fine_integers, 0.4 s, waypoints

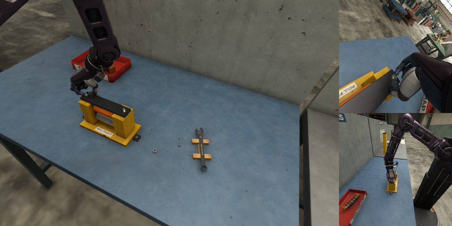R 157 -485 122, 0 0 -100, 87 49 0, 4, tips 13 27 90, 15 51 92, 5 37 54, -8 33 49, -18 33 44. Base. Camera -327 -205 573, 34 -60 -72, -84 -54 5
15740,-48466,12233,15877,27092,-7,448,1350,2663,9009,1518,5059,9235,509,3682,5389,-758,3320,4893,-1786,3285,4416,0,0,0

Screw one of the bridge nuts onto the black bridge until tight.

15880,-48247,12147,5714,30856,26,889,1350,2363,9009,1402,5475,9223,509,3659,5913,-845,3311,5124,-1772,3261,4454,6,3,-2
